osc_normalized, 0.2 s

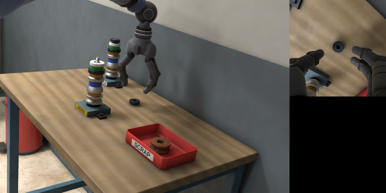R 917 192 80, 0 0 -100, 64 -77 0, 69, tips 0 -46 177, 15 45 178, -15 45 178. Camera 303 -885 497, 49 80 -35, 87 -47 14

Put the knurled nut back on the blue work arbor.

[0.000, -0.001, -0.044, 0.000, 0.004, 0.092, 0.22, 0.000, 0.028, -0.004, 0.000, -0.034, 0.000, 0.000, -0.031, 0.000]
